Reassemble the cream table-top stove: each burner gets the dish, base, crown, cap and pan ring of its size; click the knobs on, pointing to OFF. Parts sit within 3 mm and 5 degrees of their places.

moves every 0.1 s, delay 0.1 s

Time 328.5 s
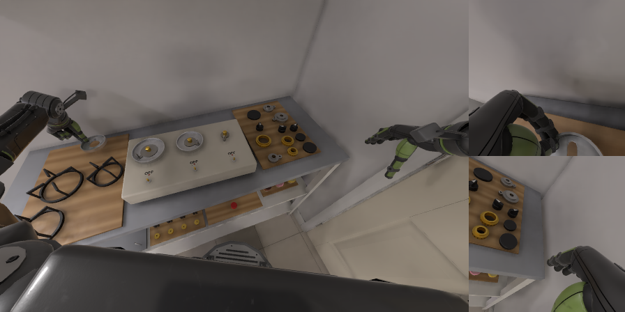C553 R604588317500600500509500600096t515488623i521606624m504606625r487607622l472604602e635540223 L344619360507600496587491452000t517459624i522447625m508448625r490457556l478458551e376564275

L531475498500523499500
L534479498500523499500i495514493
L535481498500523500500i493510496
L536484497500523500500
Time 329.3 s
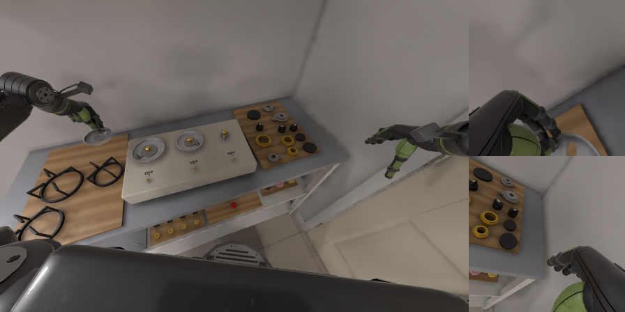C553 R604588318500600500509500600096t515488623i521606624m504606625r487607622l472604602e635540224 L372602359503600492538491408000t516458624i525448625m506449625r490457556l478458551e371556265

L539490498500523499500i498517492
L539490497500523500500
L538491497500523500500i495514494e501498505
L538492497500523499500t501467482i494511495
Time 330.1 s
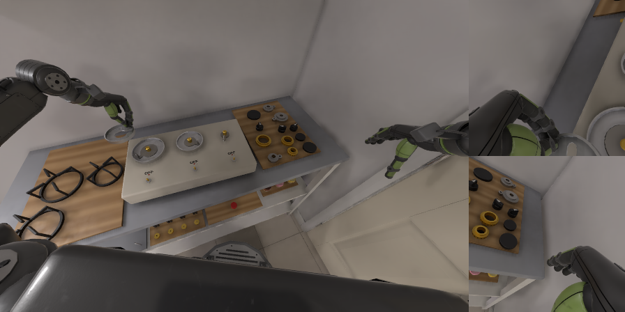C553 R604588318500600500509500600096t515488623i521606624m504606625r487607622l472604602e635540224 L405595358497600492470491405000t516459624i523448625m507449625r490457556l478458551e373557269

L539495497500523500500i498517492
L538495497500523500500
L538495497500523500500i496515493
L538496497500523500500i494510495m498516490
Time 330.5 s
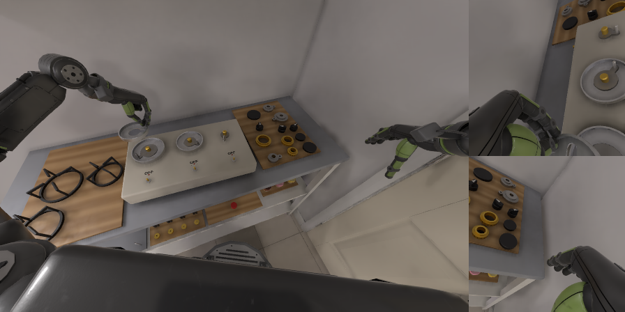C553 R604588318500600500509500600096t515488623i521606624m504606625r487607622l472604602e635540224 L421593357494600493440491421000t516459624i527450624m507449625r490457556l478458551e376560277

L539496497500523499500
L539497497499522499500i498515493
L538498496500522500500
L538498496500523500500i495513494
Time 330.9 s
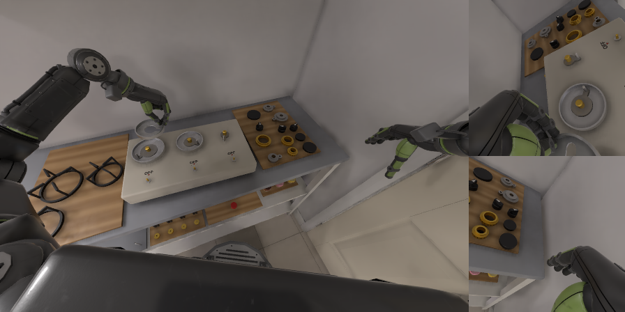C553 R604588318500600500509500600096t515488623i521606624m504606625r487607622l472604602e635540224 L438592357493600495417491445000t515458624i526448625m505449625r490457556l478458551e383563287

L538498497500523500500i493509496
L539499497500523500500e524500525
L538499497500522500500i495513494e526501524
L538500496500522500500t502468483i495515493e529502524
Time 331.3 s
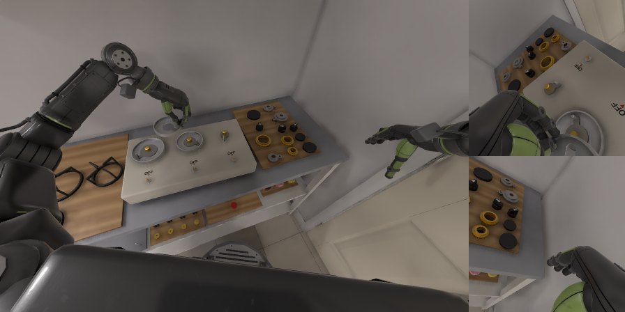C553 R604588317500600500509500600096t515488623i521606624m504606625r487607622l472604602e635540223 L454592356492600498403491477000t515458624i524447625m505449625r490457556l478458551e392565298

L538501496500523500500
L538502497500523500500
L537502497500523500500t501469483i499518491
L537504496500523500500
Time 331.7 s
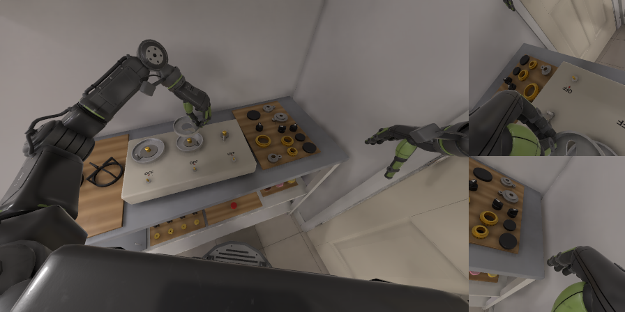C553 R604588317500600500509500600096t515488623i521606624m504606625r487607622l472604602e634540223 L471593355491600501401491511000t515458624i518446625m505449625r490457556l478458551e406566308

L537505496500523500500
L536507497500522500500i495513494
L531507497500519500500t500467482i494510495
L517504498501511500500
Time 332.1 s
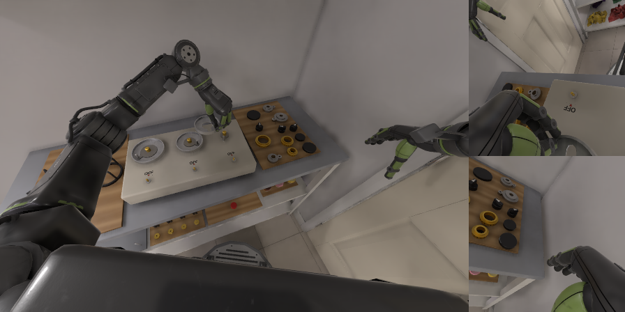C553 R604588317500600500509500600096t515488623i521606624m504606625r487607622l472604602e634539223 L487596354492600503410491544000t515459624i525449624m505449625r490457556l478458551e422567315

Li497515493
L498499499
hold
L501501499500502499500i494511495
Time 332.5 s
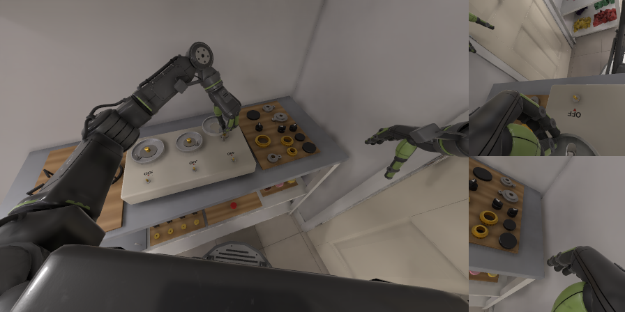C553 R604588317500600500509500600096t515488623i521606624m504606625r487607622l472604602e634539223 L492597354492600505415491552000t515459624i527449624m505449625r490457556l478458551e427567317

L510507498500508500500
L514511498500511500500
L510511498500509500500i495514494
L503508499500505500500
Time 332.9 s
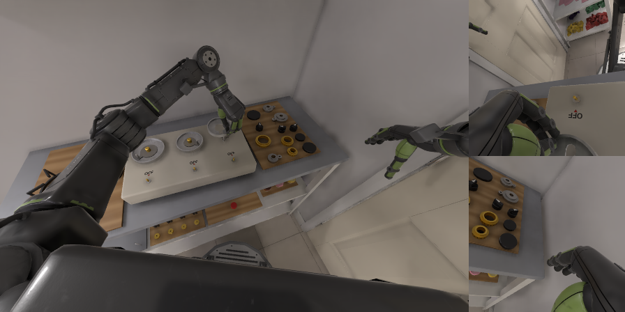C553 R604588317500600500509500600096t515488623i521606624m504606625r487607622l472604602e634540223 L496600354493600505421491560000t514458624i524448625m505449625r490457556l478458551e432567318

hold
hold
hold
L499499499
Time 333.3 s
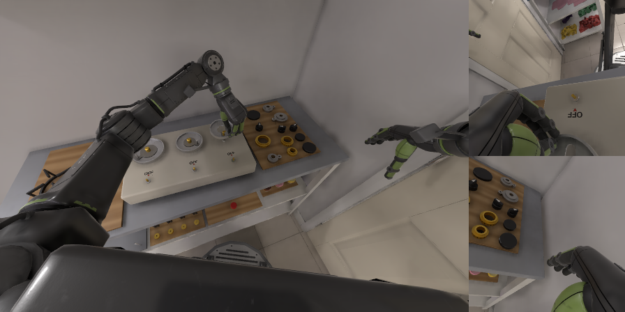C553 R604588317500600500509500600096t515488623i521606624m504606625r487607622l472604602e634540223 L496603354493600505423491564000t514458624i524448625m505449625r490457556l478458551e433568318

L499500500499503500500
L499502502497511500500i496515492
L499504503496516500500e523490506
L499505503496515500500e521487505
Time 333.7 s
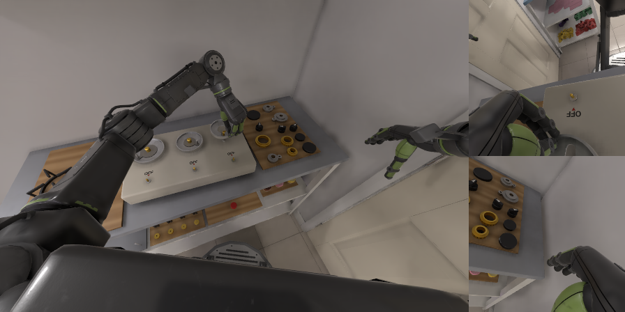C553 R604588317500600500509500600096t515488623i521606624m504606625r487607622l472604602e634540223 L496604354494600504428493569000t514458624i525449625m505449625r490457556l478458551e436568319

L499506502497511500500t502467482i493510495e516491502
L499509500e510497502
L498513499
L498513499500500500500t503468483i496514494
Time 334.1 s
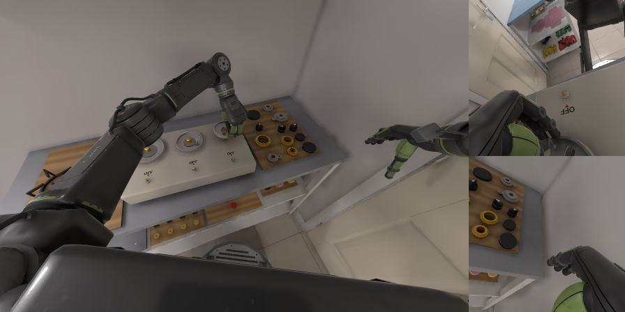C553 R604588317500600500509500600096t515488623i521606624m504606625r487607622l472604602e634540223 L496607355494600500440496580000t514458624i524449624m505448625r490457556l478458551e442564320

L498512499
L499510499
L499507499
L499504499i493511494m499518489
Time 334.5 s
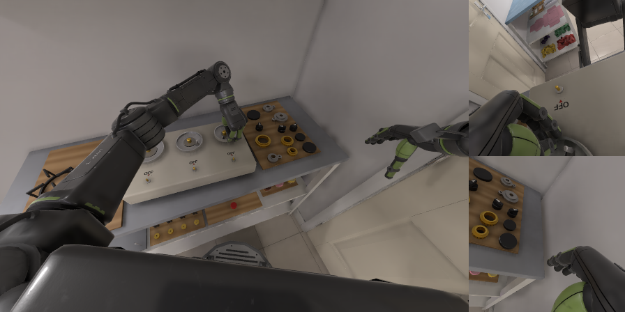C553 R604588317500600500509500600096t515488623i521606624m504606625r487607622l472604602e634540223 L496612355494600500440497580000t514459624i527450624m505448625r490457556l478458551e443566320

hold
hold
L499499499i494513493
L499492499
